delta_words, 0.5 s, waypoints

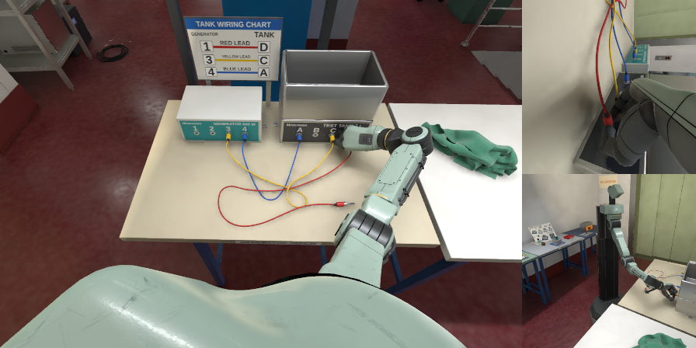R 320 694 646, 8 66 75, -100 3 7, 3, tips 22 41 128, 24 70 130, 8 55 76, -13 52 68. Base. Head 39 55. Camera 741, 0 81 58, 100 0 0

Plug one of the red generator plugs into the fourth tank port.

R left 1 away 1 tipnear 1 ccw 3 close 3t501508497i502490494m500500500r500499499 B500500500
